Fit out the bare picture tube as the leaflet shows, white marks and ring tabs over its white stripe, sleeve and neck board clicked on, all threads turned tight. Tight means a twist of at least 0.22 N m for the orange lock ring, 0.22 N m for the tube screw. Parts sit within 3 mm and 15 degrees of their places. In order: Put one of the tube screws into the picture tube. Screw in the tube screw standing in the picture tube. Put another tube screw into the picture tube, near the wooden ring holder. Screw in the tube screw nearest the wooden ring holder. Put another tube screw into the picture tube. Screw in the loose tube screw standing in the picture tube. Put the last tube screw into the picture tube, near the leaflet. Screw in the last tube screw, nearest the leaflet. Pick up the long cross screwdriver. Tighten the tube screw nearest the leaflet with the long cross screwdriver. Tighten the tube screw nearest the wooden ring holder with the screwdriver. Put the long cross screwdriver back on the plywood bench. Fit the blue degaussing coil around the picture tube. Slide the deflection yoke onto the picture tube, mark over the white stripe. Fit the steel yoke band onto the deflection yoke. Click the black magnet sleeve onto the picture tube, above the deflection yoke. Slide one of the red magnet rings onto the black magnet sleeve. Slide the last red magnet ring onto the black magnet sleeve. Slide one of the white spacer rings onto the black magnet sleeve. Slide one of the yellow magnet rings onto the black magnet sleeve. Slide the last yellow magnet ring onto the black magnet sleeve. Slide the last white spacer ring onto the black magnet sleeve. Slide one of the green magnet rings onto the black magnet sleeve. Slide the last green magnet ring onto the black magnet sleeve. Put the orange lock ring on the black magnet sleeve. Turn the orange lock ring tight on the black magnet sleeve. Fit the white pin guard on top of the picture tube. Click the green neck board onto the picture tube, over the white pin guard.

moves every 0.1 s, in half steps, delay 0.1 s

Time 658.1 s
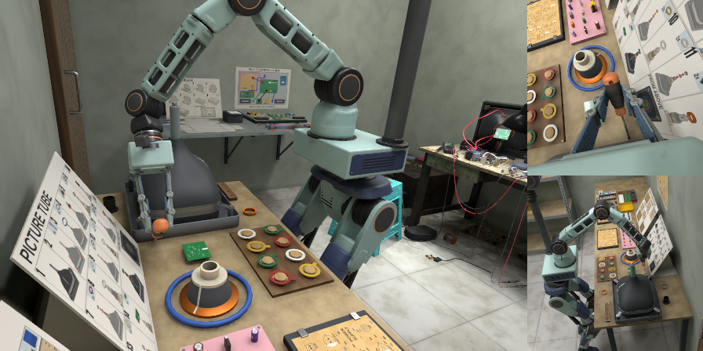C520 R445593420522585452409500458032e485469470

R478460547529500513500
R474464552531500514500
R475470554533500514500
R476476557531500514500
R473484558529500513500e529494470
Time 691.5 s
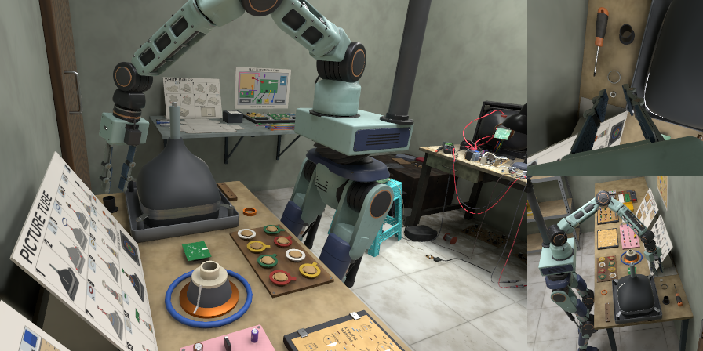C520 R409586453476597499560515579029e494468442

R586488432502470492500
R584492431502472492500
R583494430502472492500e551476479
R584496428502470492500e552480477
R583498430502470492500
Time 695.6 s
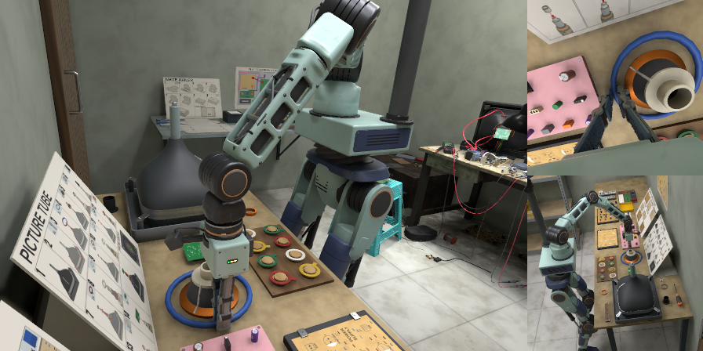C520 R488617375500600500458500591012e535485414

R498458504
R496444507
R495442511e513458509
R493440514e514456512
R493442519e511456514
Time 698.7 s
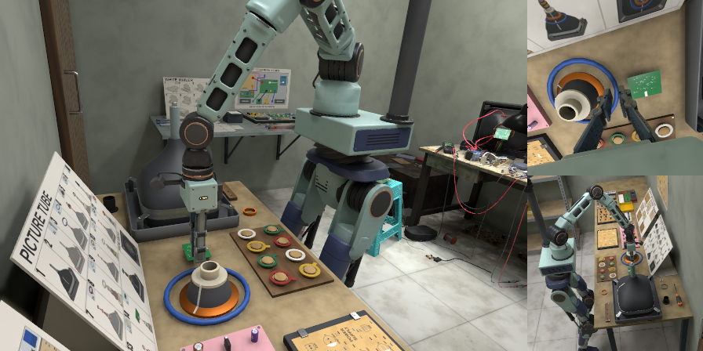C520 R469610415500600500458500591016e515466428

R502534501
R499526502
R499516502
hold
hold
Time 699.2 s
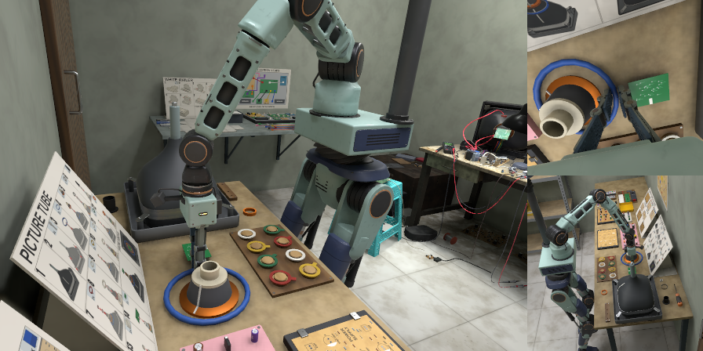C520 R469618415500600500458500591016e512472427

R501500498500500500492
R500500500500500500484
hold
hold
hold
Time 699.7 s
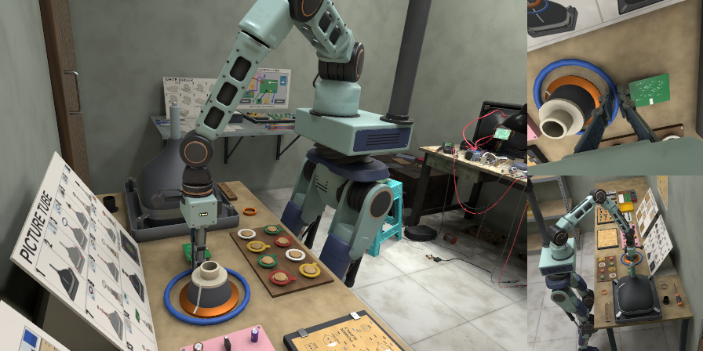C520 R469618415500600500458500591012e512472427

hold
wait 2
R502478496
R503458495
R505444491
R504442488e530464502
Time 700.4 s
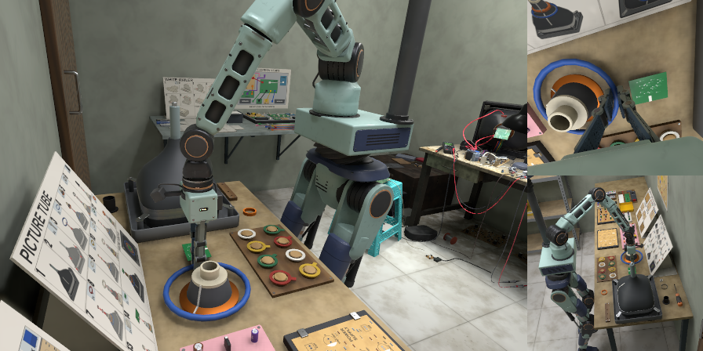C520 R469613415499600500458500591011e514469427

R506440483e536466500
R509442482
R511444479
R512448472
R514450469
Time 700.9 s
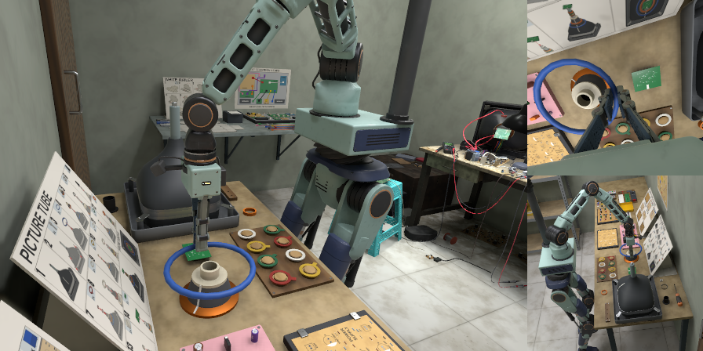C520 R471597410499600500458500591011e523459428

R514450467
R511444474
R507436481
R504428493
R500426500e525464522
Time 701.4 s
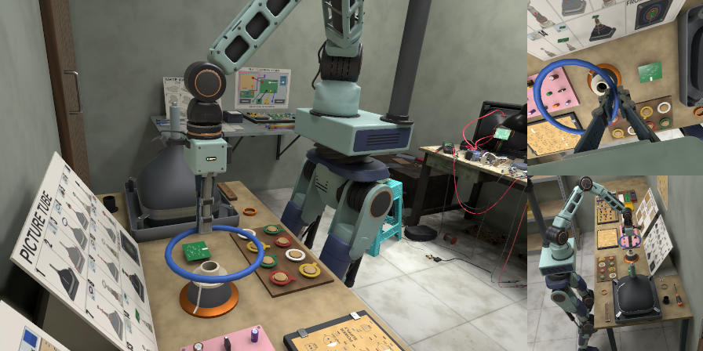C520 R474582403499600500458500591011e532451430

R500426500
R500430500
R500448500
R500470500
R501486498
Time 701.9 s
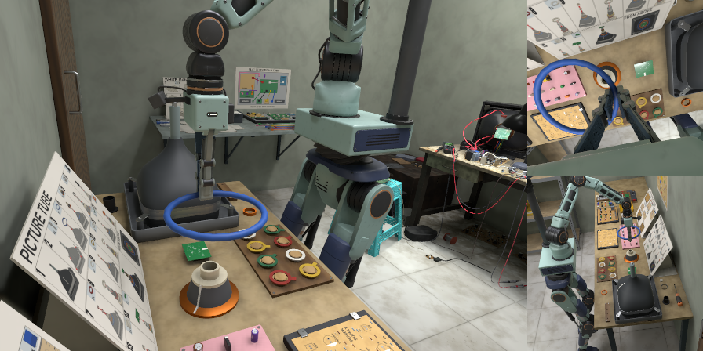C520 R474563403499600500458500591011e538442436

hold
hold
hold
R491486518
R482470540
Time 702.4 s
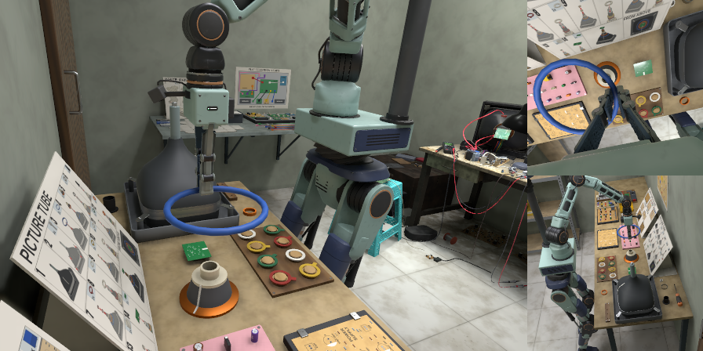C520 R474561403500600500458499591011e538441437

R475460563
R468458576e490468538
R465458583
R466460581
R465462583
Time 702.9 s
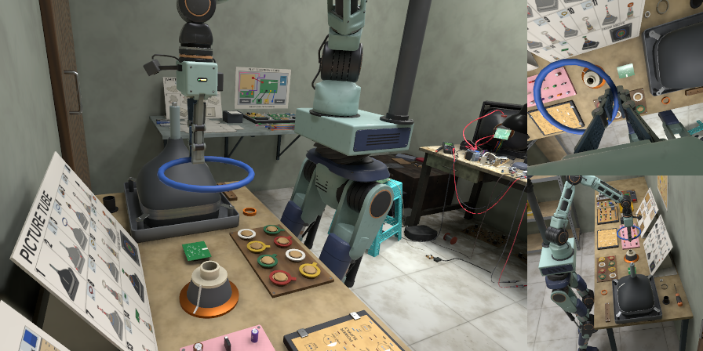C520 R466551422500600500458500591011e536433446

R464462585
R465464583
R464464585e486484533
R463464587e485488530
R464466585
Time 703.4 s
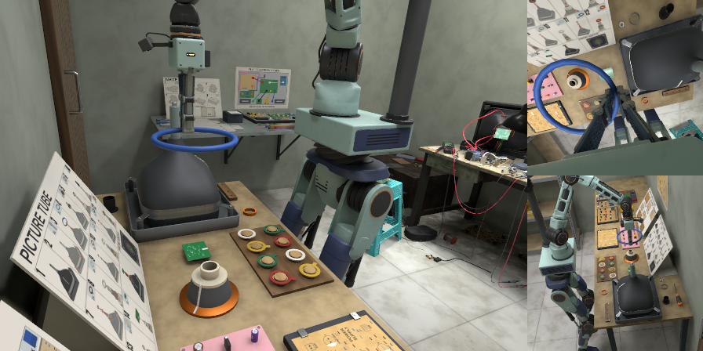C520 R456541445500600500458500591011e531427457

R464466585
R463466587
R464470585
R463472587
R462470588e472502520
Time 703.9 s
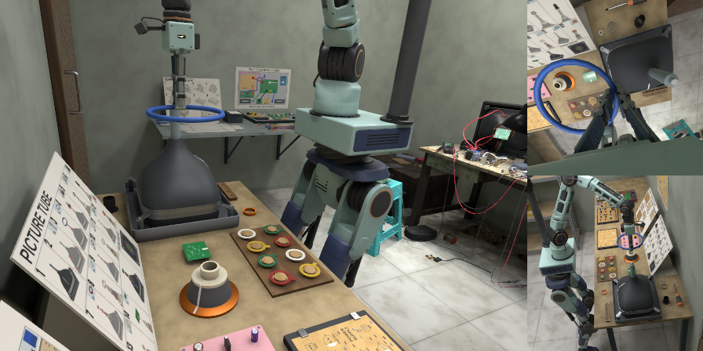C520 R446532469500600500458500591011e526424467

R462472588e469506518
R463476587e465508520
R462478588500500500500e462510521
R462480588
R464486589
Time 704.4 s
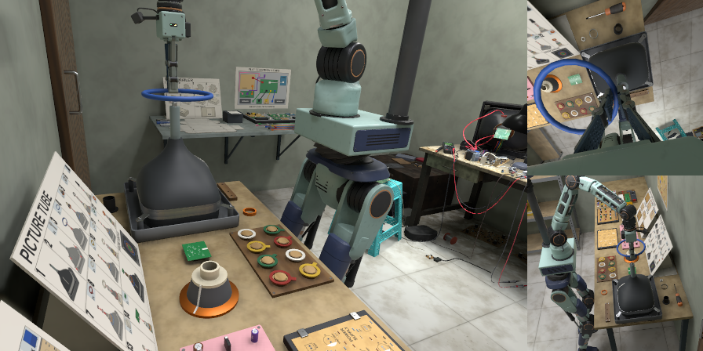C520 R435525493500600500458500591011e517425473

R462496588
R464506580
R476518555
R488524532
R496516512
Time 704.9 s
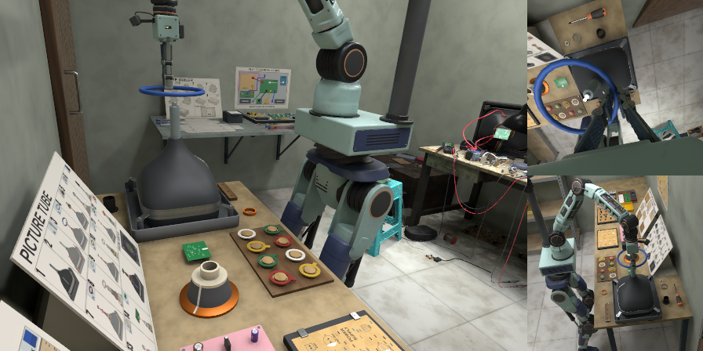C520 R427527514500600500458500591011e504431480

hold
hold
hold
R500518500498500499500
R500542500e484514492
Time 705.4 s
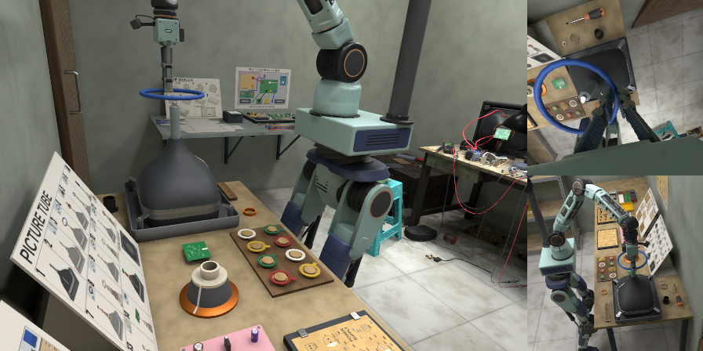C520 R427528514500600500458500591011e503431480

R501566498
R502582496
R504592500
R504596502
R502598501e462538496
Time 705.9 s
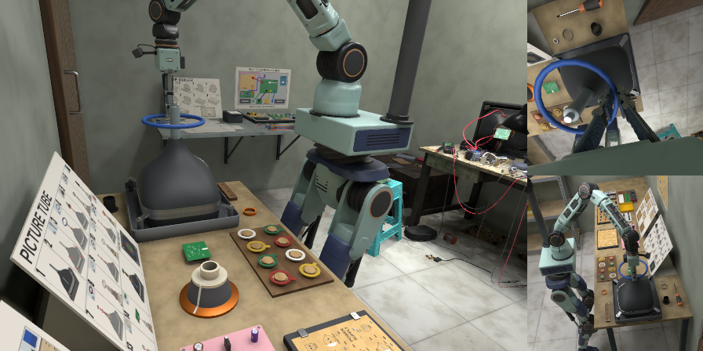C520 R427550514500600500458500591011e496437478

R503596499e462540496
R502580501e468534502
R501562503496500500507e471530508
R500538504487500495500e471526530
R498520504476500490500e468524554
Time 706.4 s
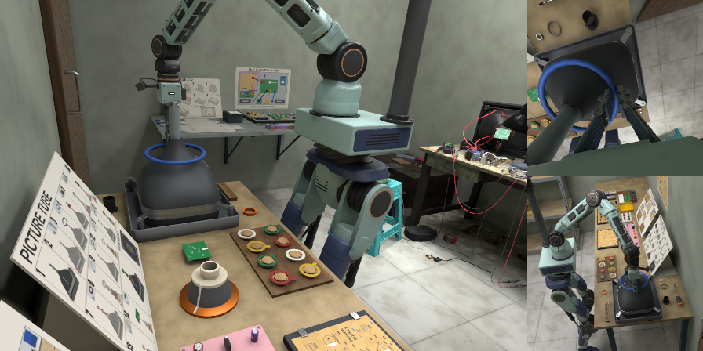C520 R428572514501600498458502591012e486447478

R497510505471500487500e466526563
R497508505471500487500e466530563
R497510505471500487500
R498510504471500487500
R498510504471500487500
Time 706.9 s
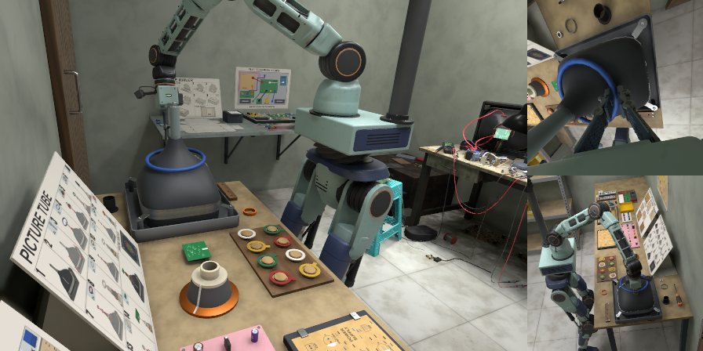C520 R427576516513595472460531586012e477456494

R497510505472500488500
R499512506478502491500
R499512506487502495510
R501506503496500498506
R500502500
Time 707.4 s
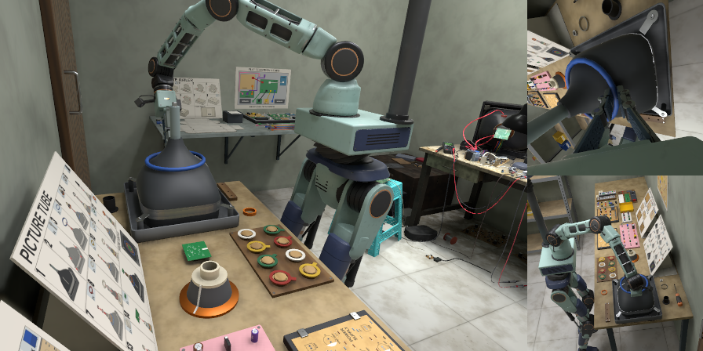C520 R427579517521586454464550578015e471468508

hold
hold
R500500500
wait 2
R495478509
R492454516500502500500
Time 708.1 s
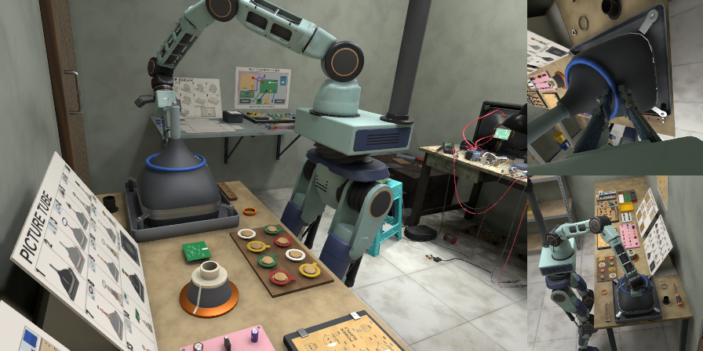C520 R426578517521587455464550579018e471468508

R493426510504512502500
R496406496507520504500
R497394480508522502500e544424462
R496398469509522500500e545432455
R491406455509522500500e548434455
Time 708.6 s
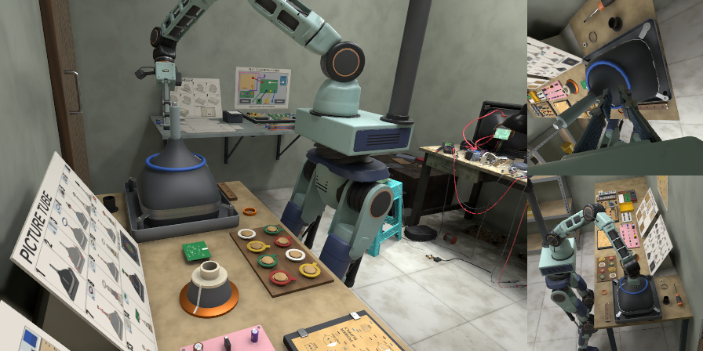C520 R425555516512589457475545586018e479453504

R491412442508524502500e551438452
R495428426507524499500
R496444411507522499537
R500464402509522500500
R506480395509524500500
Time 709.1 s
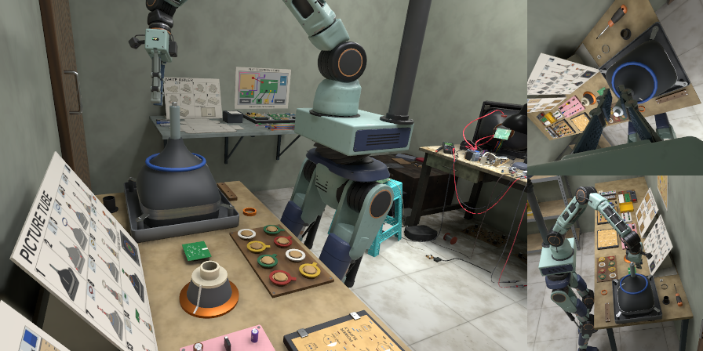C520 R423535496502593463495537593020e493437490

R512494392509524500500
R514506393508522497500e545484442
R518518397508522497500e538492443
R525528398508524497500e539494446
R529534403507524499500e538498447
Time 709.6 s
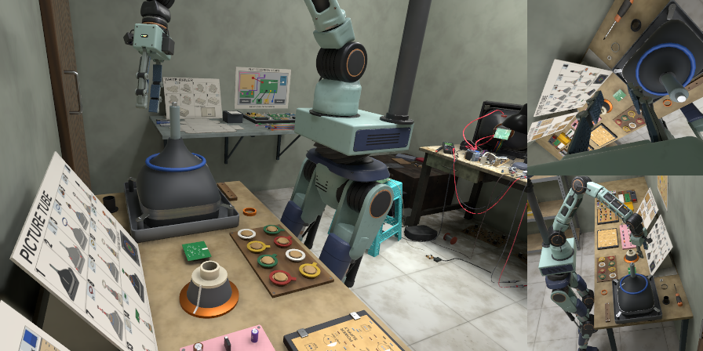C520 R427536467495596471517529594055e507430474

R533538404508522497500
R536542406508522497500
R539546410508524497500
R545550415508524497500
R546552418508522497500
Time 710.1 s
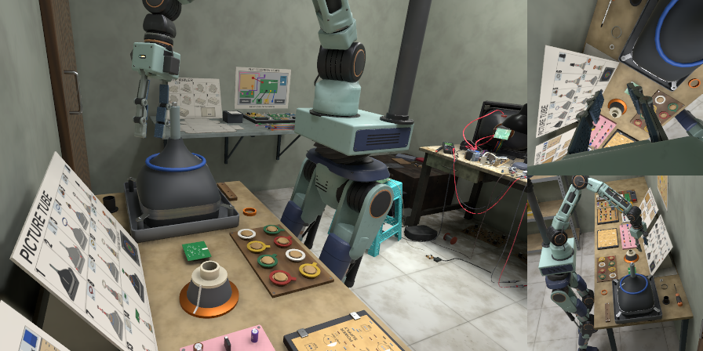C520 R437547441492598481538521590055e516432459

R549554422509522496500
R550554422507524495500e533536434
R554556424507524495500
R558558426506524496500
R559560431506524496500
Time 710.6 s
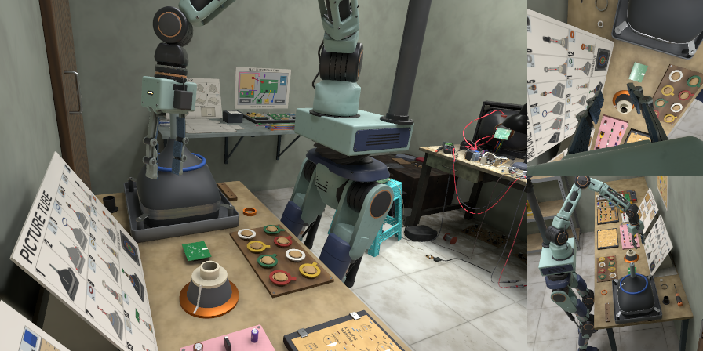C520 R452563419493599490558512580055e525441442

R560560434505522494500
R563560438505522494500
R566562439505524494500
R566560446505522494500e538552456
R562556453505520494500
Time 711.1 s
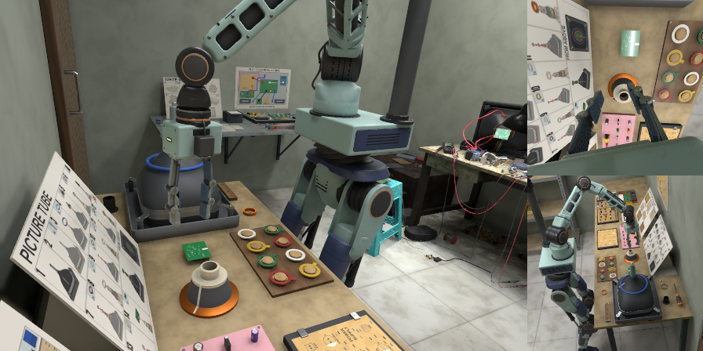C520 R469580402497600498575504565055e535453428

R548544466503516495500
R531532480500510496500
R513516491
R504504497500502500500
hold
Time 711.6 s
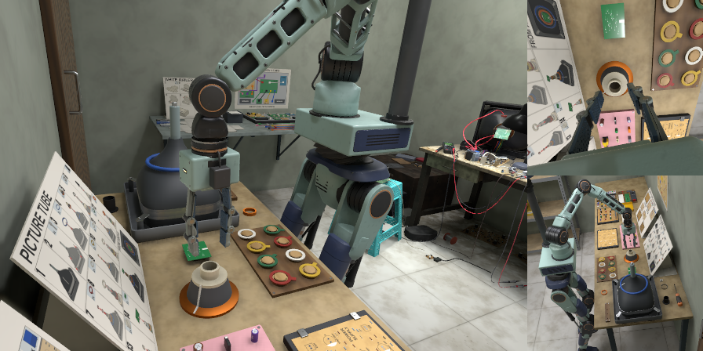C520 R478589395500600500582500557055e540462421

R500500500
R500504500
R501520498
R500536496
R500544496
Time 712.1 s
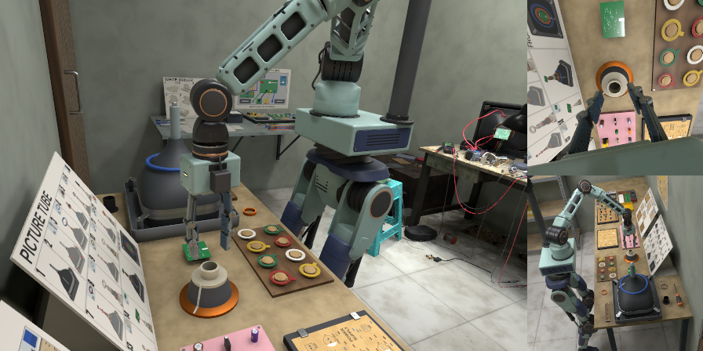C520 R479592395500600500582500557055e540463421

R499544497
R501540498
R500530500
R500516500
R500504500
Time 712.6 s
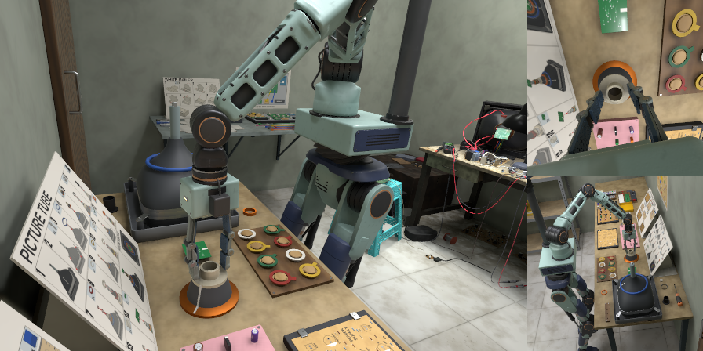C520 R479602394500600501582500557055e537471418

R500500500
R500500500500500500472
hold
hold
hold
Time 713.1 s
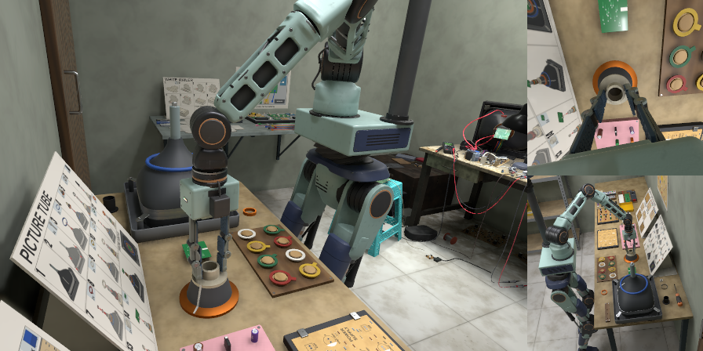C520 R479602394500600500582500557038e536471418

hold
hold
hold
hold
R495480509500492500500
R493458519498482499500e502464514
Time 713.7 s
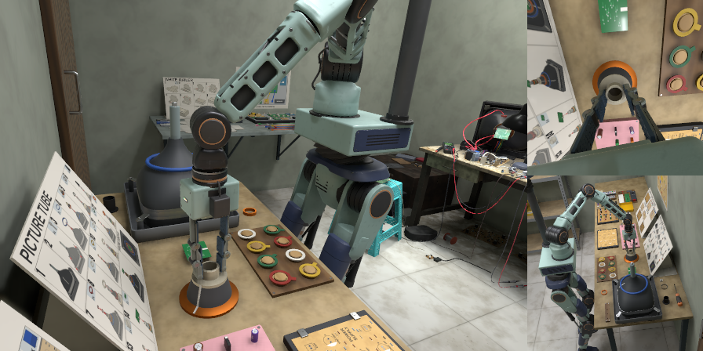C520 R479602394500600500582500557038e536471418

R487446529497472501500
R486442537500464500500
R483444543503462499500
R482446545500462500500
R482450545500462500500
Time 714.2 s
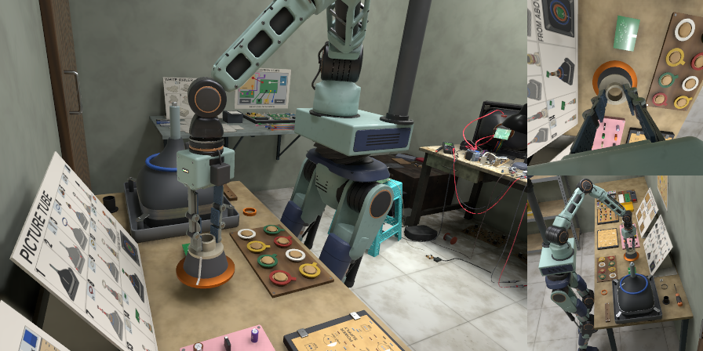C520 R475589403500600500563500577038e535458424

R482450545500462500500
R482450545500464500500
R482448545500462500500
R480450544501462498500
R482450545501464498500
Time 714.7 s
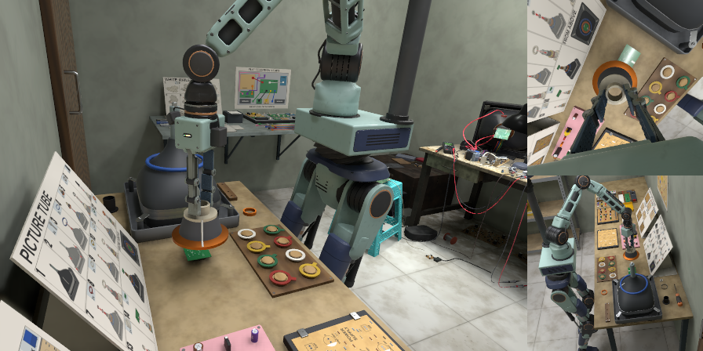C520 R470575415500600499531501595038e531445435

R481450546502464501500
R481450546502462501500
R482450545500462500500e496468538
R482450545500464500500
R482452545500464500500
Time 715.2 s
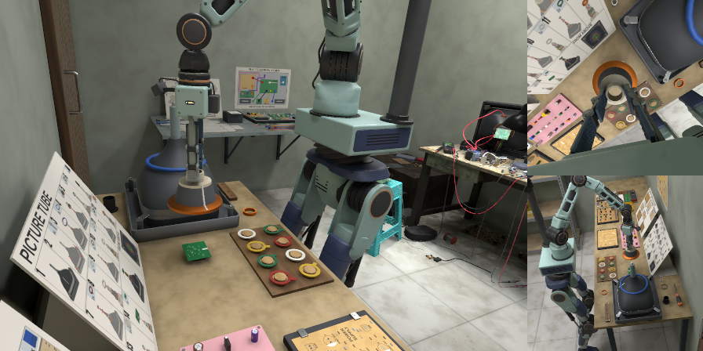C520 R465562428500600500495500600038e529435447

R479450546500462500500
R481452546500462500500
R481452546500462500500
R481450546500464500500
R481450546500464500500
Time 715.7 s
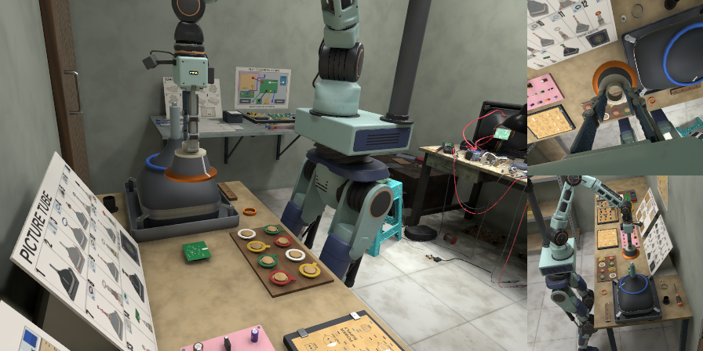C520 R459549441500600500460500591038e528427459

R481452546500462500500
R481452546500462500500
R481452546500462500500
R481452546502464501500
R481452546502464501500
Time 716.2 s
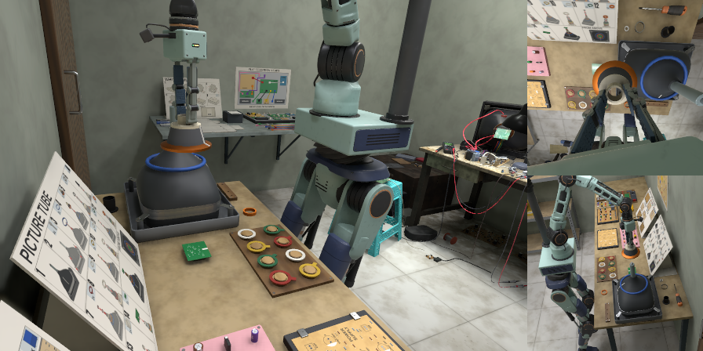C520 R454536454500600499430501571038e528421471

R481452546500462500500
R481452546500462500500
R481452546500464500500
R481454546500464500500
R480456548500464500500
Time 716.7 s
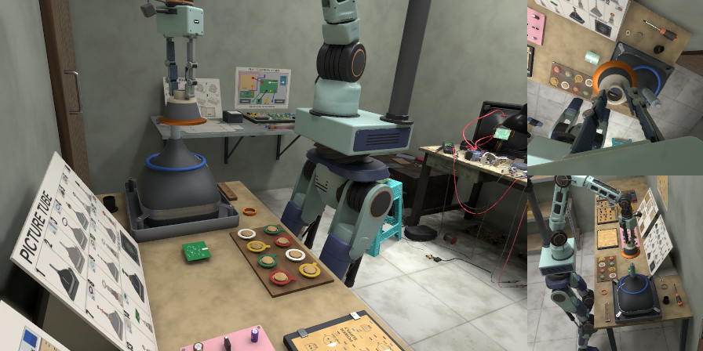C520 R449523467500600500409500541038e528419480

R483464543500468500500
R486474533500476500500
R492486516502488501500
R498496504502496501500
R500498500
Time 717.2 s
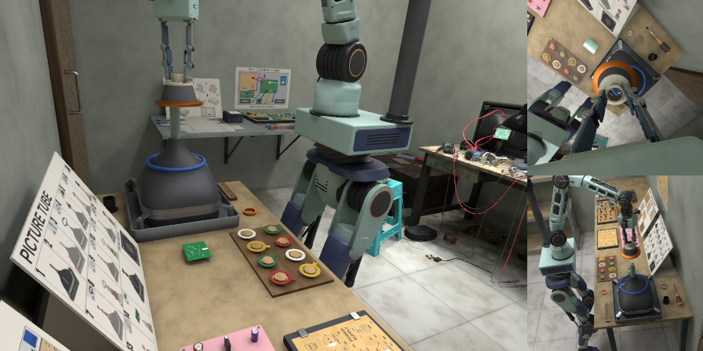C520 R444515477501600500402501517038e528418484

hold
hold
hold
R492498521
R483500543e487506498
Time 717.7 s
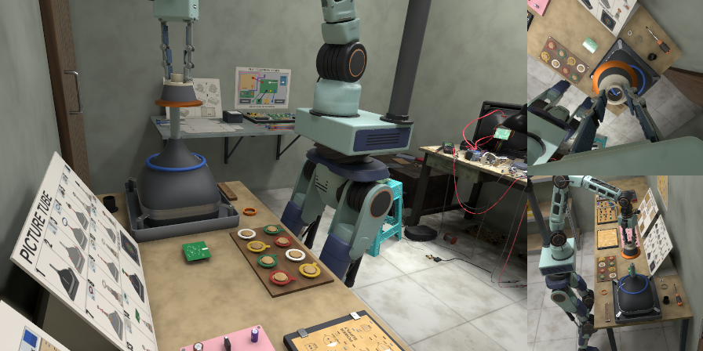C520 R444515477500600500401500517038e528418484

R474502565e478508500
R469502574499500502500e471510503
R474510565e470510505
R480520548
R490536524
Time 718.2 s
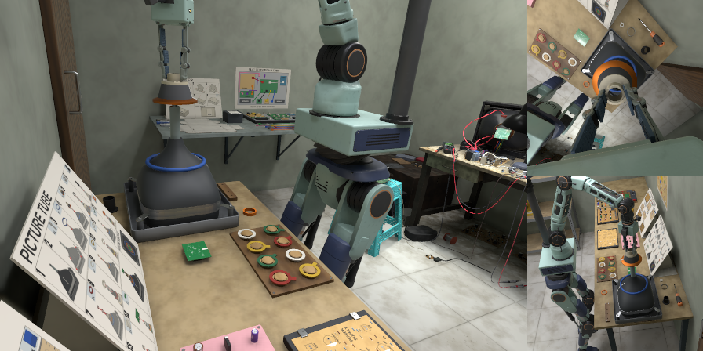C520 R438516493500600499401500517038e521420484

R497546505
R500550500
R500550500
R500550500
R503548499
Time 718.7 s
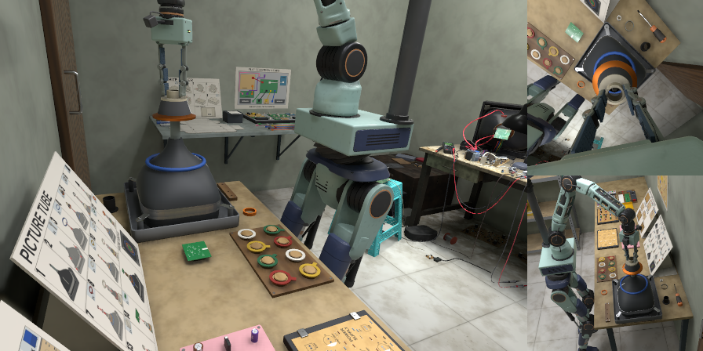C520 R436529496500600500401500517038e515423483

R503550499
R500552500
R500550500
R500548500
R498548499e473520486
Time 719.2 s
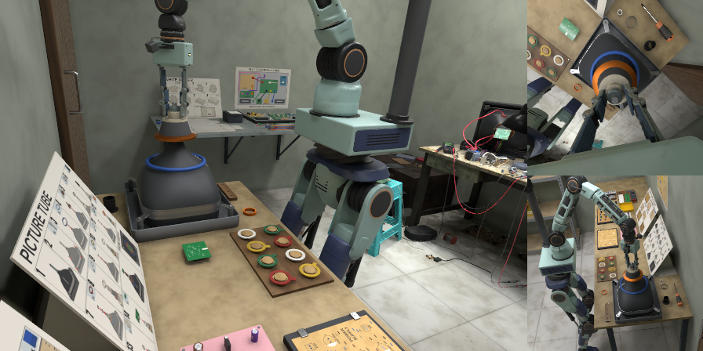C520 R436544496500600500401500517038e509427481

R500548500
R500538500
R500528500500500500515
R500512500
hold
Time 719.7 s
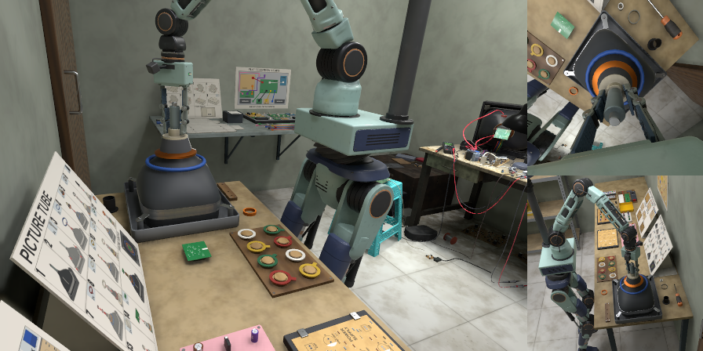C520 R436556496500600500401500517038e503431479

R500500500
hold
hold
hold
R502478501
R500450500
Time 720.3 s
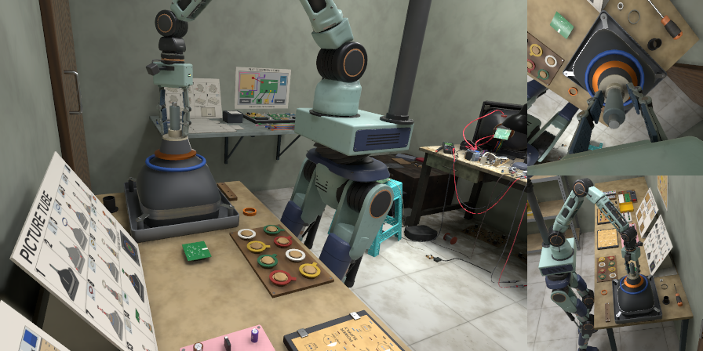C520 R436556496500600500401500517053e503432479

R500424500
R500412496500502500500
R493436470501514498500
R483472440501524498500
R472512423501532498500
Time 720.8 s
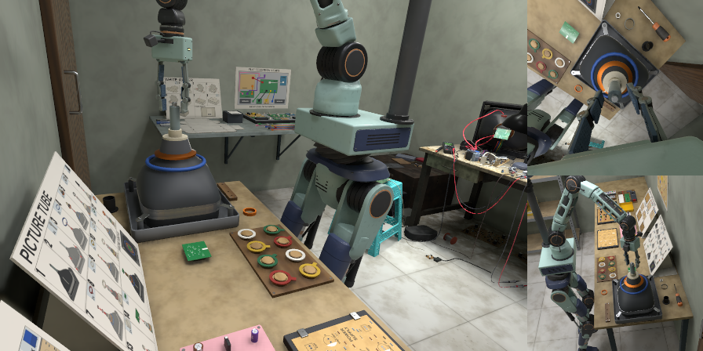C520 R436538494499600500402499521053e512426481

R465536422500536500503e469538446
R459548426498538499500e461548444
R454552432500536500500
R450560439499536502500
R448564447499536502500
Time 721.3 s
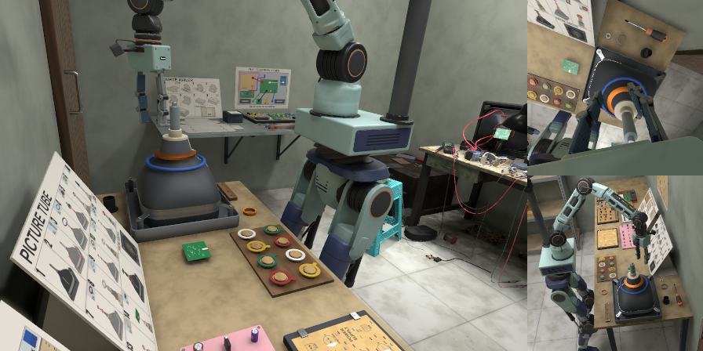C520 R426547473501600501415500552056e503437467

R445568454499538502500
R445572459499538502500
R447574467499538502500
R448578474499538502500
R450580479498536504500e458584485
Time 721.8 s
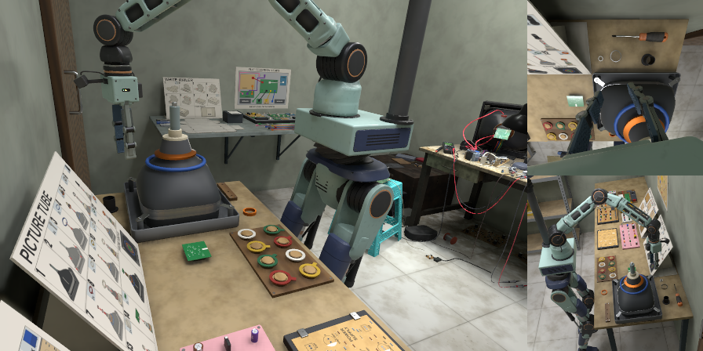C520 R411566460501600501439500579056e489457458

R454584484498536504500
R460588486499538502500
R464590491499536502500
R472592497498536504500
R480586499498534504500
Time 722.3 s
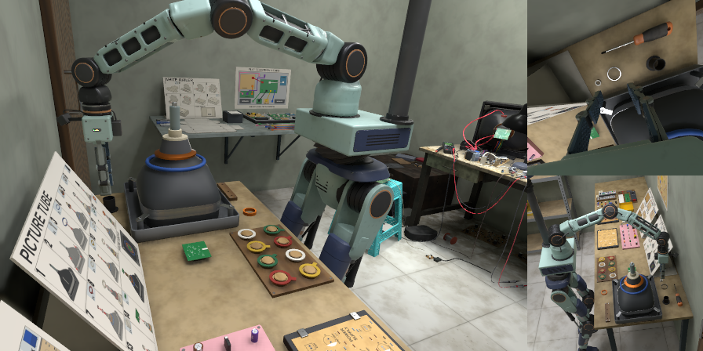C520 R400590455501600501470500595056e478482457

R488568501499526502500
R495546502499516502500
R497520501499508502500
hold
hold
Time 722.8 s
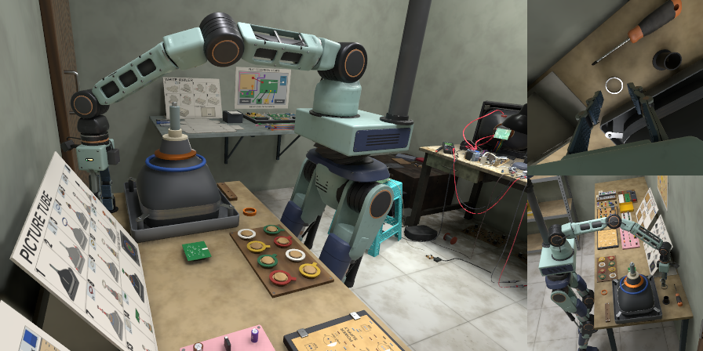C520 R397606455501600500490500600056e474495459

R500500500
R500504500
R500516500
R499530497
R499538497
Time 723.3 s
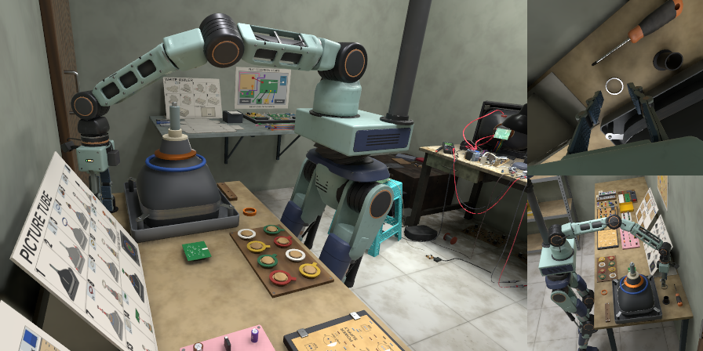C520 R397607455500600500490500600056e474496459

R501540498
R498534499
R500526500
R500514500
hold
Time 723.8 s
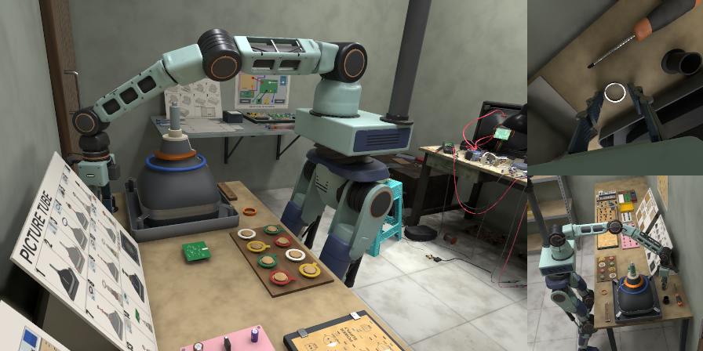C520 R397617455500600500490500600056e473504461

hold
R500500500499500502475
hold
hold
hold
